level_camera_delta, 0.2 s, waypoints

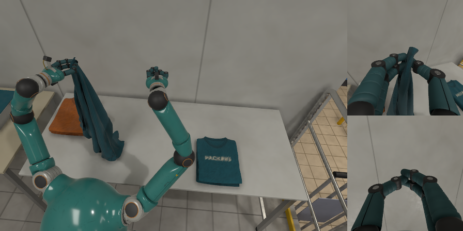R -53 615 814, -8 18 98, -100 1 -8, 0, tips 0 -2 139, 12 -1 144, -12 -1 144. L -430 614 843, 38 17 91, 92 1 -38, 0, tips 0 14 145, 12 -4 146, -12 -2 147. Base. Camera 1332, 3 74 67, 100 -4 0

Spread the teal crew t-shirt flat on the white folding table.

R500500500t500493503i500508503m500509504 L500500500t500470482i500522487m500524486
